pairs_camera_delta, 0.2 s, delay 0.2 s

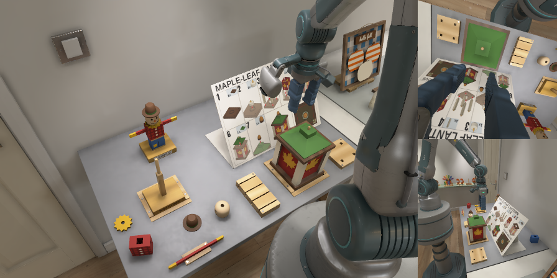R 250 -95 894, 0 68 74, -88 35 -32, 43. Base. Camera 852, -1 -68 -73

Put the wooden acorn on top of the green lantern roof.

position x=-71 y=-87 z=+44 rotation rx=+0.2 ry=+2.9 rz=+3.4 | base forward=+0 left=+0 turn_left=+0.0
